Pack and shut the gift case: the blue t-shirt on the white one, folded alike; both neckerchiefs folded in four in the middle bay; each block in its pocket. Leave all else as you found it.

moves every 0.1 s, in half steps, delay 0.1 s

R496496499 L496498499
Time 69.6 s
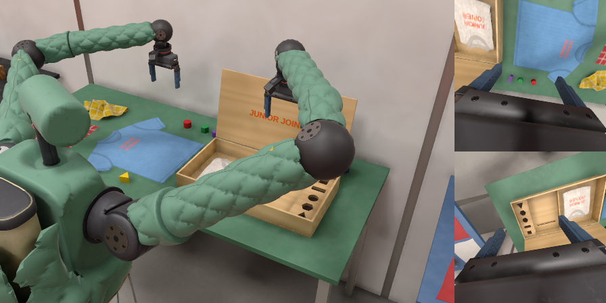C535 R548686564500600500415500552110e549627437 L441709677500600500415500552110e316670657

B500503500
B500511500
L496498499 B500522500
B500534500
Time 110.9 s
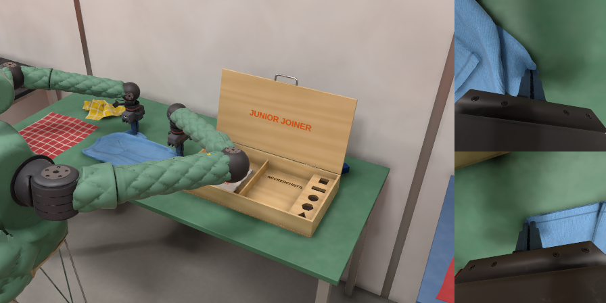C535 R451794672500600500451500413003e506723558 L394794721500600500549500587003e272711700

hold
L498504499499500502508
R499504497500500500497 L498504499499500502504
R499502497 L502500504
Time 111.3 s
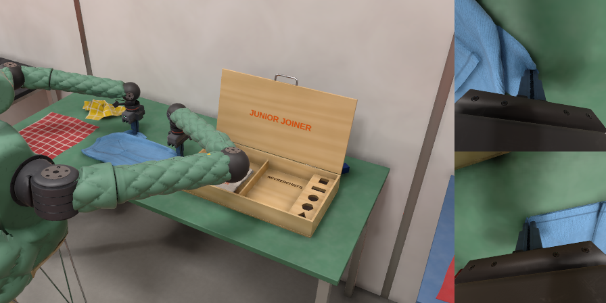C535 R451794672500600500451500413002e506723558 L394794721500600500549500587004e272711700

R499500497 L505496511
R499496497500500500504 L508486517
R499490497 L509476516
R499484497 L506464509
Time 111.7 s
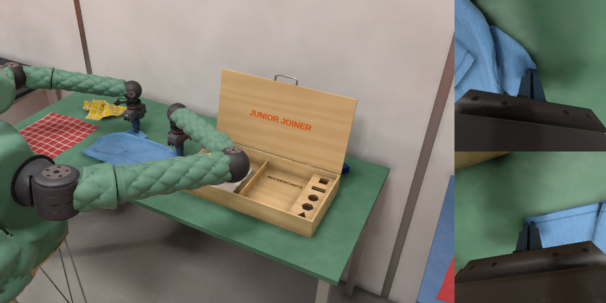C535 R451794672500600500451500413002e506723558 L396791725500600499549501587003e274710701

R498482496 L501458503
R497482493 L498456496
R496484495 L497460493e509488501
R498486496 L496460492e507488500
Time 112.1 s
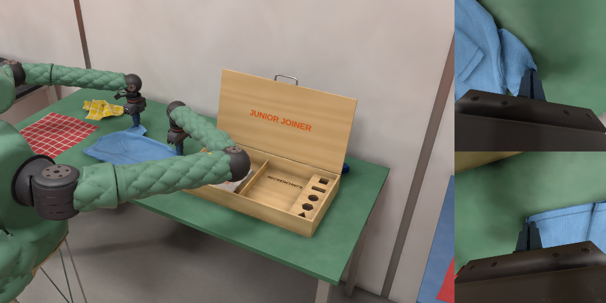C535 R451791671500600500451500413002e506722558 L396784724500600500549500587003e273706701

R496488495e494504513 L492462490e504490501
R497488493e496502509 L491464484e500492500
R497488493 L490466479e500496500
R497488493 L488466475e496496499
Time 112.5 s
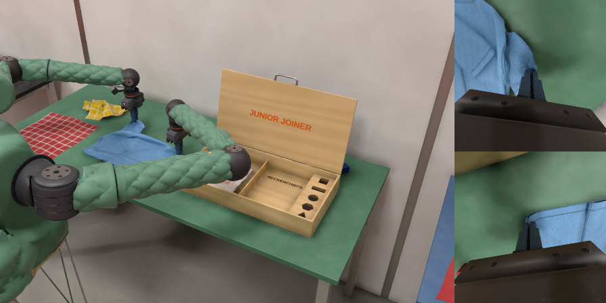C535 R451788670500600500451500413002e507720557 L394776721500600500549500587003e270703700

R496490492 L486472474e500496500
R496492492 L487476477e500498500
R499490494 L491478482e500498500
R499494494 L493484486e503498499
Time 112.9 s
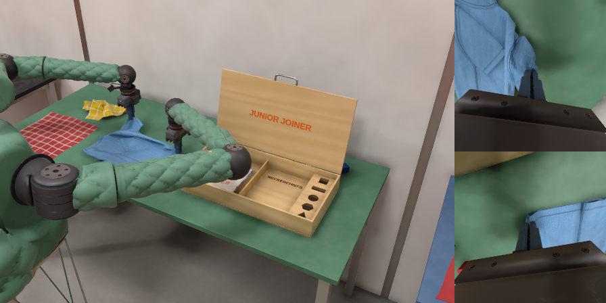C535 R450787669500600500451500413002e507719556 L391771717500600500549500587003e267700700

L494488487
hold
hold
hold
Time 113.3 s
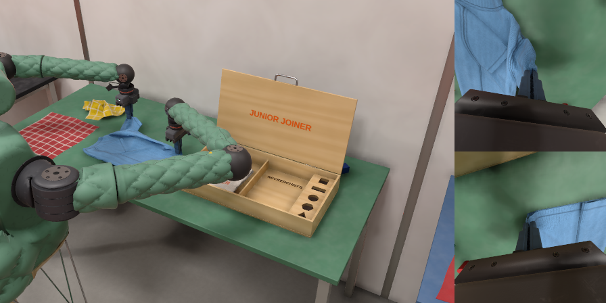C535 R450787669500600500451500413002e507720556 L391770716500600500549501587003e266699700

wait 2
L499496497
R499494497501500498500 L498490496501500498500
R498492496 L496484492504500498500
R496490495504500498500 L492476487505500496500
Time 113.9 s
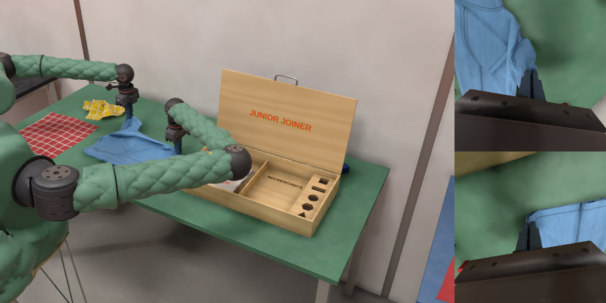C535 R450786669500600501451501413002e507720556 L390768715501600501549498587003e265698700

R497490493507500497500 L491472482505500496500
R496490492508500496500 L487470480507500497500
R496488492508500496500 L485470476507500497500
R496488492508500496500 L484472473508500496500
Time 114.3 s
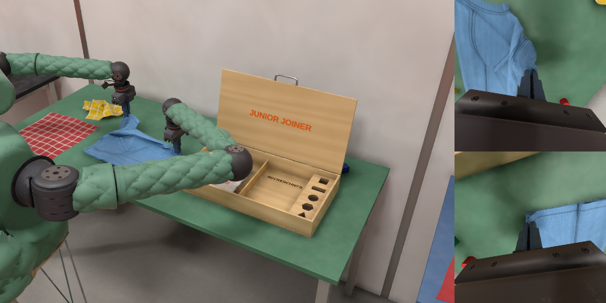C535 R449784668503600507451508413002e508719554 L388762711504600506549493587003e260696699

R494490491509500494500 L483476472509500494500
R493492488511500495500 L482480469511500495500
R493492488511500495500 L482484469511500495500e485492497
R495494489511500495500 L484486470509500494500
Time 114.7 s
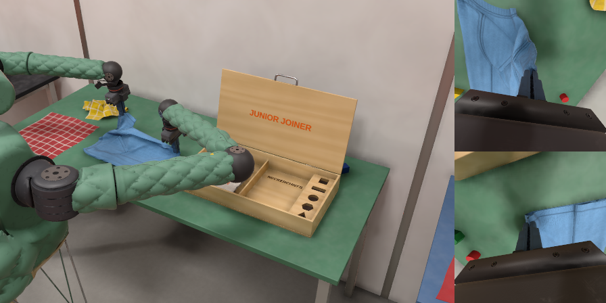C535 R448783666507599513452515414002e510718551 L384759705507599513549485586003e254694698

R494494491509500494500 L486488474508500496500
R496496492505500496500 L490496479507500497500
R497496493504500498500 L493496486504500498500
hold
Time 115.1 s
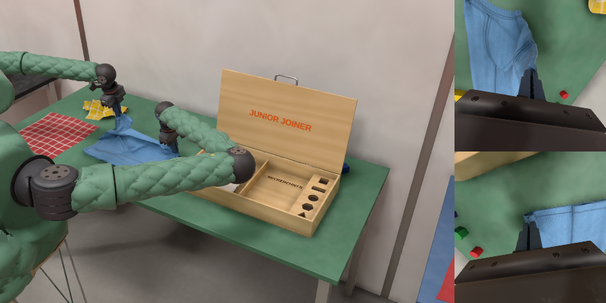C535 R447783665510598518452520415002e510718549 L382758701510598518548480585003e251693697

hold
hold
hold
hold
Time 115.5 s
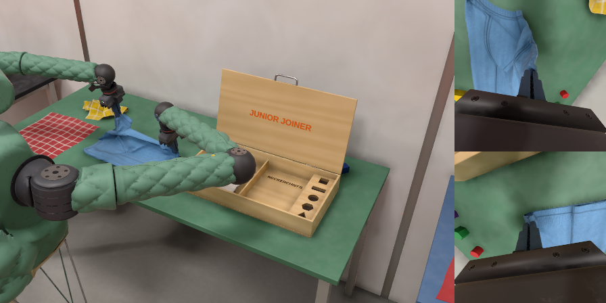C535 R447783664510598518452521415002e510718549 L382758701510598517548480585003e251693697

hold
R498496496503500499500 L494500491504500498500
R496498495505500496500 L491502484505500496500
R496498492508500496500 L487506477508500496500
R496498492509500497500 L484510473509500497500
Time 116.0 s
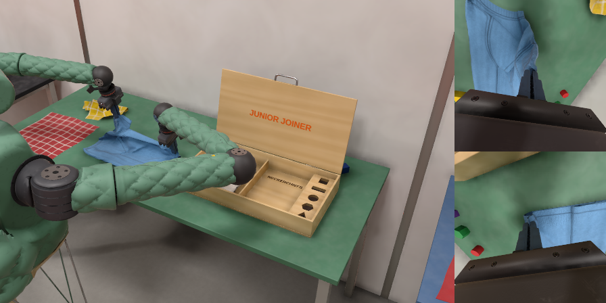C535 R446783664512597522453525416002e511718548 L380760697513597522547475584003e248694696

R497500491511500495500 L484516470511500495500
R495500489512500493500 L484520470512500493500
R495500489510500492500 L484522470509500494500
R496502492509500494500 L484524470509500494500e491512499
